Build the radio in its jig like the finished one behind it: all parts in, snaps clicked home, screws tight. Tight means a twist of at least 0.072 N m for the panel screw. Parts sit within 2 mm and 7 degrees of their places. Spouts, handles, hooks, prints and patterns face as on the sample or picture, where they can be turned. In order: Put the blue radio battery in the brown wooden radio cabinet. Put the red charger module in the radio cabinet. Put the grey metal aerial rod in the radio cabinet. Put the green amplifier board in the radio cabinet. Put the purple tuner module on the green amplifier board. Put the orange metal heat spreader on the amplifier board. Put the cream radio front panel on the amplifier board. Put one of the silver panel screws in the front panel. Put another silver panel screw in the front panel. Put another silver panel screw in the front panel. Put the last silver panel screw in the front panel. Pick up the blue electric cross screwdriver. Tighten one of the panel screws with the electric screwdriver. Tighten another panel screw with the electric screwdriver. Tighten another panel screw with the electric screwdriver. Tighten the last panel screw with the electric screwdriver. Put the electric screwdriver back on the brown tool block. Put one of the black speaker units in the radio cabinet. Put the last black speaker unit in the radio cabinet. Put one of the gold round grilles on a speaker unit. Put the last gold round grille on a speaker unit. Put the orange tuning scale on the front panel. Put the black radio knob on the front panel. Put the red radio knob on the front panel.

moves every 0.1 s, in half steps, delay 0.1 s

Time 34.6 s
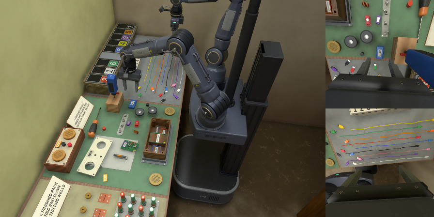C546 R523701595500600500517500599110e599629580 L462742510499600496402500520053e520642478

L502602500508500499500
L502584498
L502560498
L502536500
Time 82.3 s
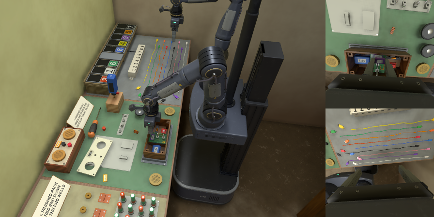C546 R523701595500600500517500599110e599629580 L491744446500600500515500599029e547631433

L507504495498498500500
L502502498
L502502500500500500500
hold
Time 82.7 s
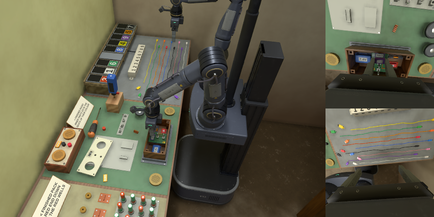C546 R523701595500600500517500599110e599629580 L492745445500600500515500599029e547631433

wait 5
L502502500
L502508500
L502520500
L502530500
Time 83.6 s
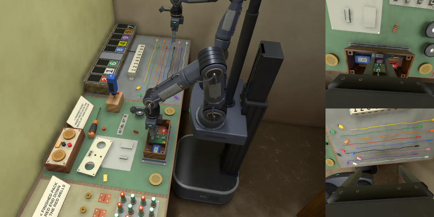C546 R523701595500600500517500599110e599629580 L493747445500600500515500599029e545632433

L502530500
L502522498
L500514498
L502508500
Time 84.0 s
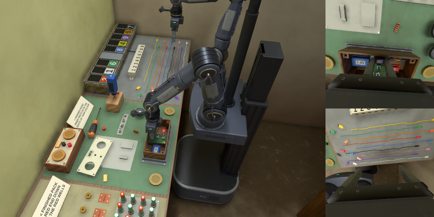C546 R523701595500600500517500599110e599629580 L493752445500600500515500599029e541633434

L502506500
hold
hold
hold
L502508500
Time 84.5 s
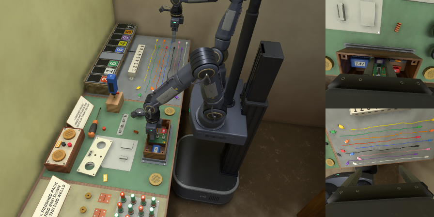C546 R523701595500600500517500599110e599629580 L493754445500600500515500599029e540633434

L502516500
L502520500
L502524500
L502526500
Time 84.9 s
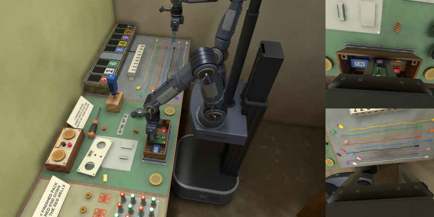C546 R523701595500600500517500599110e599629580 L493754445500600500515500599029e539633434

L502528500
hold
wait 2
L502516500
L502508500
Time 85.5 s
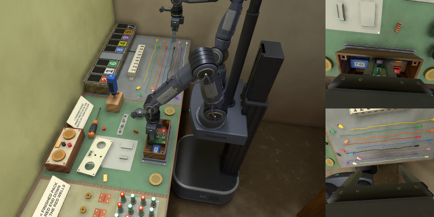C546 R524701595500600500517500599110e599629580 L492754445499600500515500599029e539633434

L502504500
L502502500
hold
hold
L502502500500500500510
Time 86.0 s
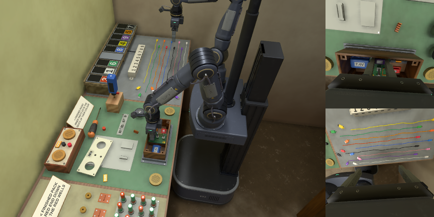C546 R523701595500600500517500599110e599630580 L492754445500600500515500599029e539633434

L502502500500500500509
hold
hold
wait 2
L502496500
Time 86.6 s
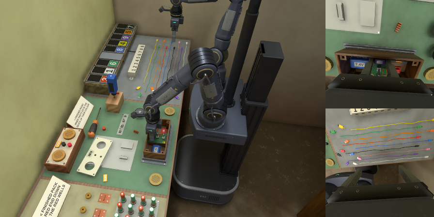C546 R523701595500600500517500599110e599629580 L492755445500600500515500599038e539633434

L502492500
L502478500
L502456500
L498450502500496500500
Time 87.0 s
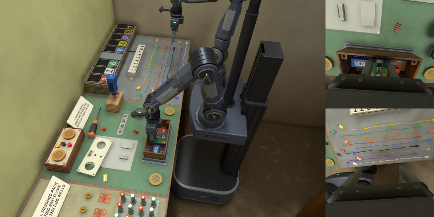C546 R523701595500600500517500599110e599629580 L493751445500600500515500599038e543632434

L493464505500486500500
L487480509500476500500
L483490512500468500500
L479494514502464500500
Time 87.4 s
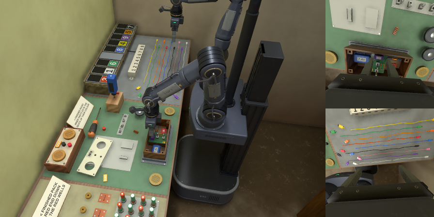C546 R523701595500600500517500599110e599629580 L491745446500600500505500600038e546631434

L479498514502462500500
L479502514500462500500
L479504514500462500500
L478504516500464500500
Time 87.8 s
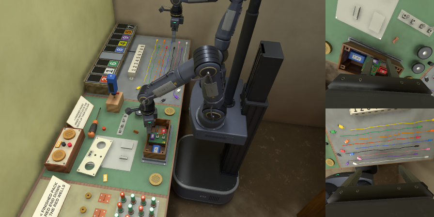C546 R523701595500600500517500599110e599629580 L485745450500600500474500597038e540632436

L478504516500462500500
L481506514500462500500
L481508514500462500500
L479508514500462502500
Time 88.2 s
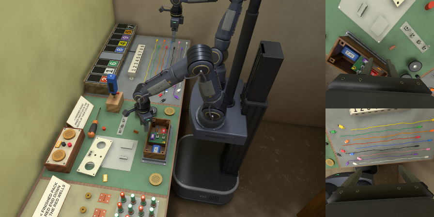C546 R523701595500600500517500599110e599629580 L481746453500600500448500586038e535633440

L478508516500462502500
L478508516500462500500
L481510514500464500500
L479512514500464500500
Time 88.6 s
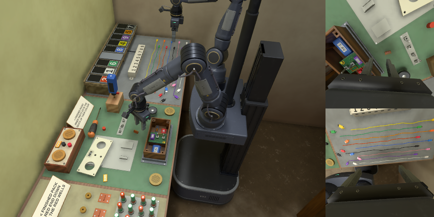C546 R523701595500600500517500599110e599629580 L476748456500600500427500568038e529635444

L479514514500464502500
L483514512500468502500
L487512509500474500500
L491510507502482500500
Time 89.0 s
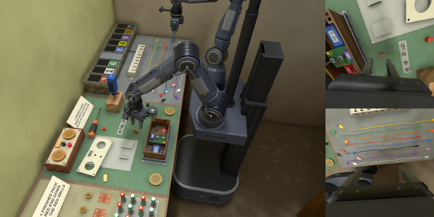C546 R523701595500600500517500599110e599629580 L472751459500600499413500549038e525636447

L495508506502490500500
L498506502500494500500
L500506500
hold
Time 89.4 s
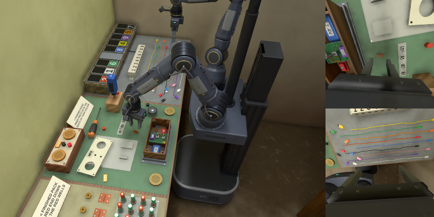C546 R523701595500600500517500599110e599629580 L470753460500600500409500540038e523637449

hold
hold
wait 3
L500502500
L500510500
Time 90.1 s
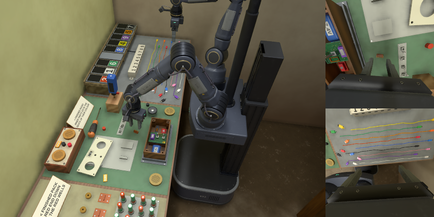C546 R523701595500600500517500599110e599629580 L470753460500600500408500540038e523638449

L502528500500498500500
L502542500
L502538498500498502500
L502526498
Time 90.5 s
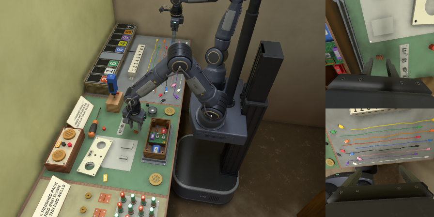C546 R523701595500600500517500599110e599629580 L470760460500600500408500539038e518641451

L502516500
L500510500
hold
L502502500
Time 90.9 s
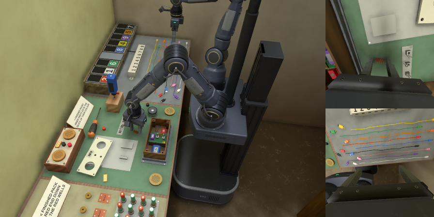C546 R523701595500600500517500599110e599629580 L470764460500600500408500539038e516642452

hold
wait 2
L502500498500500500462
hold
hold
